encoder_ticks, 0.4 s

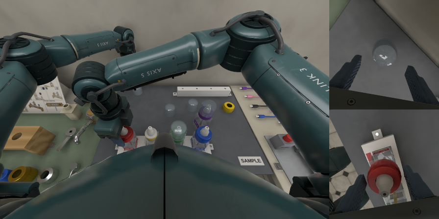R joints 99 -10 -96 98 -82 82 -159, 283 133 129, 0 -1 -100, 100 -8 0, 64. L joints 91 18 -102 53 -82 81 -116, 608 156 90, 1 0 -100, 50 -87 1, 75. Torso joints 360. Base. Head 0 52. Camera 105 0 481, 62 0 -79, 0 -100 0
3170,1935,956,3159,1112,2978,243,64,3089,2257,889,2656,1115,2973,729,75,360,0,0,2048,2047,2639

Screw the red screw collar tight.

3169,1935,957,3159,1111,2980,220,46,3089,2258,889,2656,1115,2973,729,75,360,0,0,2048,2046,2638
